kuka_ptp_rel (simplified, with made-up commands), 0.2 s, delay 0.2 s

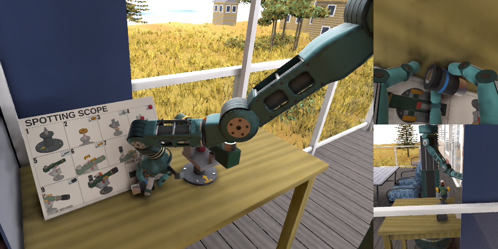R joints -48 37 45 -28 -100 -33, 457 318 24, 24 13 -96, 6 99 15, 52, tips 0 -38 152, 28 16 153, -28 16 153. Torso joints 751. Base. Camera -143 572 589, 74 -49 -46, -53 -84 4

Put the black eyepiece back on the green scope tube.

PTP_REL {A1 0.00, A2 0.06, A3 -0.13, A4 0.01, A5 0.06, A6 0.03}
GRIP(34.7)
SET_index({index_x -2.3, index_y -1.1, index_z 0.2})
SET_middle({middle_x 2.2, middle_y -0.5, middle_z 0.7})
